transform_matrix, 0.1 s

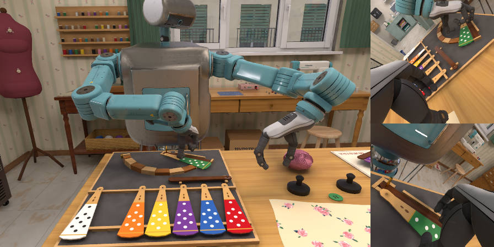R 384 79 36, 0 0 -100, -82 57 0, 28, tips 16 17 107, 16 77 107, 6 44 74. L 581 297 105, 1 0 -100, 0 100 0, 41, tips 15 -19 124, 21 -75 125, 4 -75 125. Base. Camera 1112 49 385, -95 3 -30, 3 100 -1
right matrix: -0.573 -0.820 -0.002 0.384 -0.820 0.573 -0.004 0.079 0.005 -0.001 -1.000 0.036; gripper: 0.028; thumb: 0.016 0.017 0.107; index: 0.016 0.077 0.107; middle: 0.006 0.044 0.074
left matrix: -1.000 -0.001 0.007 0.581 -0.001 1.000 -0.003 0.297 -0.007 -0.003 -1.000 0.105; gripper: 0.041; thumb: 0.015 -0.019 0.124; index: 0.021 -0.075 0.125; middle: 0.004 -0.075 0.125
base: 0.000 0.000 0.000

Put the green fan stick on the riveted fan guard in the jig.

right matrix: -0.573 -0.820 -0.002 0.383 -0.820 0.573 -0.004 0.079 0.005 -0.001 -1.000 0.024; thumb: 0.016 0.017 0.106
left matrix: -1.000 -0.001 0.007 0.581 -0.002 1.000 -0.003 0.297 -0.007 -0.003 -1.000 0.105; gripper: 0.042; middle: 0.004 -0.076 0.125
